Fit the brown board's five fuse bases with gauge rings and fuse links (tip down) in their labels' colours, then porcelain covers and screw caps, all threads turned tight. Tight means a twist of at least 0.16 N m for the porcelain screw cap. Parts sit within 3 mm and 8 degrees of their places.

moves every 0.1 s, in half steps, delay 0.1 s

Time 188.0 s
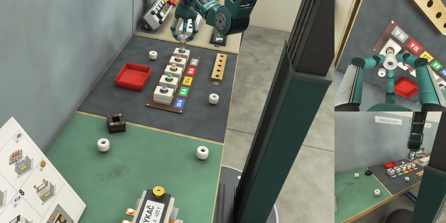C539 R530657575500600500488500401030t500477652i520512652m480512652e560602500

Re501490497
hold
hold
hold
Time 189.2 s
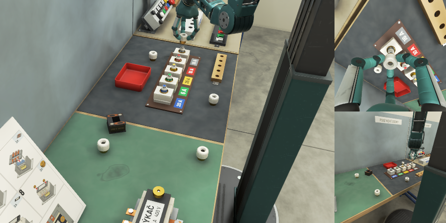C539 R530656575496600501514502401030t500477652i520512652m480512652e563601497

R500504500502478503500
R500508500501488502500
R500512500
R500508500500498500500
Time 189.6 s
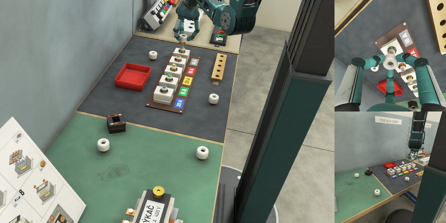C539 R530658575494600502524504403030t500477652i520512652m480512652e564601496

hold
R500500500i491494496
hold
R499502498
R502514499
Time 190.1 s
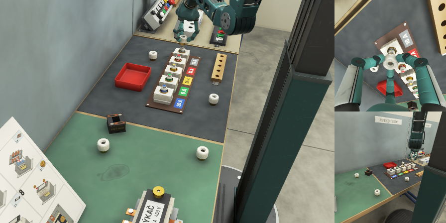C539 R530658575494600502525503403030t500477652i520512652m480512652e564601496

R502526499
R502532499
R500532500
R500524500
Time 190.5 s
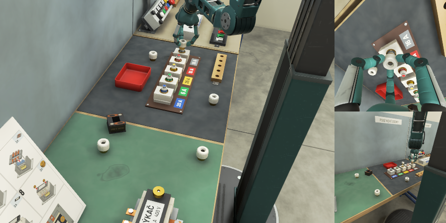C539 R530665575494600502525503403030t500477652i520512652m480512652e564601496

R500514500
R500506500
R500502500
Rt500507498i490494495m509494496
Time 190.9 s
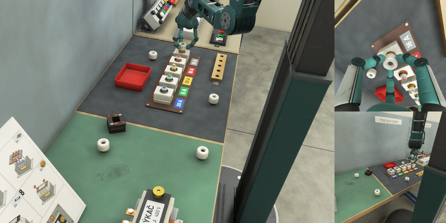C539 R530666575494600502525504403030t500477652i520512652m480512652e563601496

hold
Rt500505498i492495496m507496497
Rt500502499i497498499m502499499
Rt500499500i501500500m499500500
Rt500498500i501501500m499501500
Rt500498500i502501500m498501500
Rt500497500i502501500m498501500
Rt500497500i503502500m497502500
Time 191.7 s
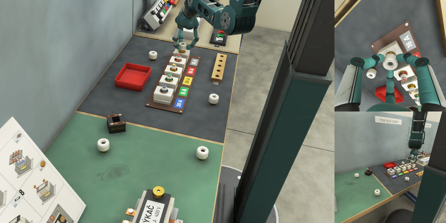C539 R530667575494600502525503403035t500474652i522513652m477513652e563601496

Rt500497500
Rt500498500
Rm499501500
R500500500499500498500t500499500i501501500
R500500500495498493500i501501500
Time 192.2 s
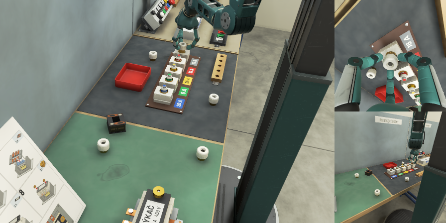C539 R530667575494600502525503403041t500471652i525514652m475514652e563601497

R497500499495496489500i501500501
hold
hold
hold
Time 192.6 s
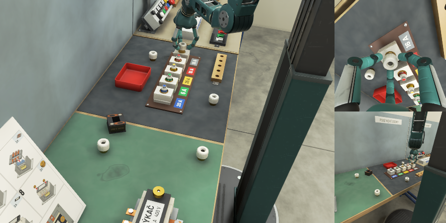C539 R530667575499600499527500404043t500471652i526515653m475515652e562601498

R502500499500502500500t500504500i495497500m504498500
hold
R500500500500506500500t500504500i495497500
R498500501500514500500t500504500i495497500m504498500
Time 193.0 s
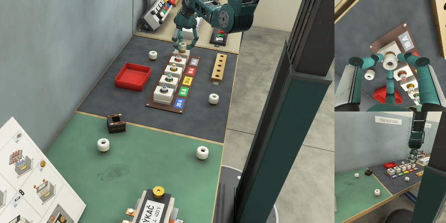C539 R530667575499600499525500403035t500474652i522513653m477513652e562601498

R498500501499522498500t500504500i495497500m504498500
R500500500499532498500t500502500i499500499
R499500498500560500500t500502499i495497498m503498499
R499500498500586500500t500507497i489494495m509495496
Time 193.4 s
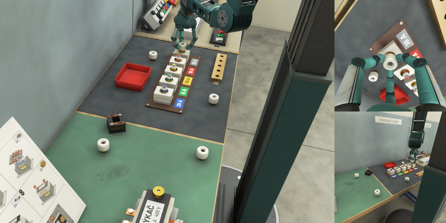C539 R530667575500600499504499400032t500475653i521512653m479512653e560600500

R500500500501602497500t500511496i486492494m512493494
R498500501501608497500t500512495i486492493m513492493
R498500501500610500500t500513494i485491492m515491492
R500500500500610500500i484490491
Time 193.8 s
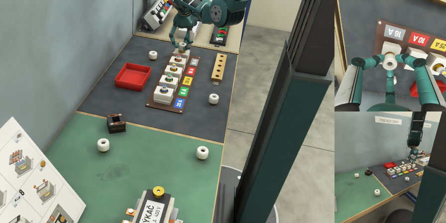C539 R530667575500600499433499426029t500476652i519511652m480511652e553597509

R500500500500610500500
R500500500499610498500
R501500502499610498500
R501500502499610498500
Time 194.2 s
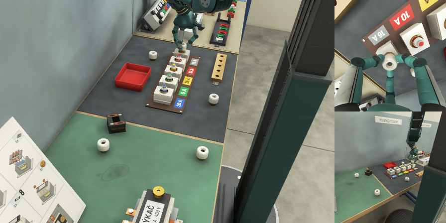C539 R530667575500600500400500499029t500476652i519511652m480511652e545589523

R500498500500612500500
R502498499500610500500
R502500499500610500500
R502500499499610498500t500511495i486491493m513492493
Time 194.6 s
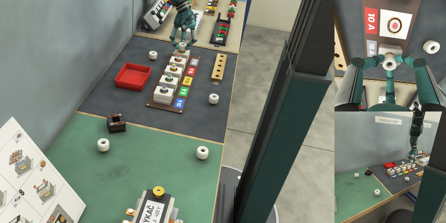C539 R530667575500600500432500574029t500476652i519511652m480511652e545581535

R502498499500610500500t500513495i485490492m514491493
R502500499500610500500i485490492m515491492
R502500499500610500500i485490492m515490492
R502500499500610500500i485490492m515490492
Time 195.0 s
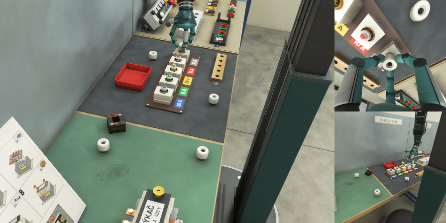C539 R530667575501600500509500600029t500476652i519511652m480511652e552583535

R502500499501610502500i485490492m514490492
R501500497501610502500
R501500497502610499500i485490492m514490492
R499500498502612499500i485490492m514490493
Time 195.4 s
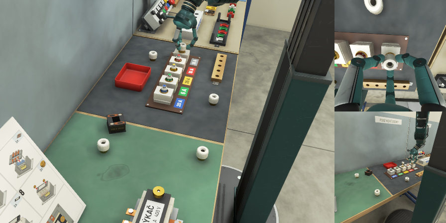C539 R530668575500600499580500560029t500477652i519511652m480511652e560592523

R499500498503612501500i485490492m514490493
R499500498503610501500i485490492m514490492
R499500498502610499500i485490492m514490492
R499500498503610498500i485490492m514490492
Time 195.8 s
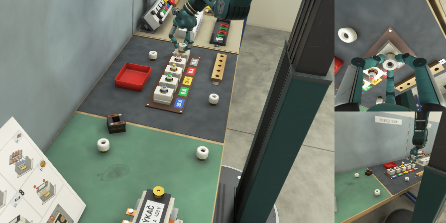C539 R531668575500600498598500481029t500477652i519511652m480511652e563599508

R499498498503604498500i485490492m514490492
R499498498503594498500i485490492m514490492
R499498498504576499500i485490492m514490493
R500498500504540499500i485490492m514490493
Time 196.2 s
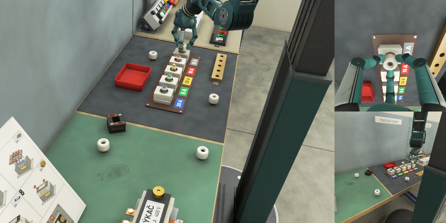C539 R531668575500600498560498420029t500476652i519511652m481511652e563601500

R498498501502512499500i485490492m514490493
Ri485490492m514490492
Ri485489492m514490492
Rt500508497i491493496m508494496
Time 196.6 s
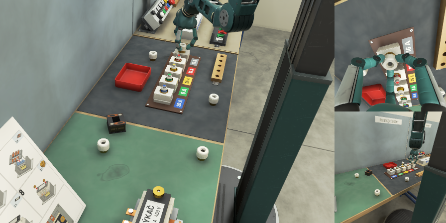C539 R530668575500600498550499414029t500477652i519511652m481511652e563601499

R500498500503498501500t500501500i498499500m502499500
R500498500503490501500t500499500i501500500m499500500
R498498501502472499500t500499500i501501500m499501500
R500500500502450499500t500498499i501501499m498501499
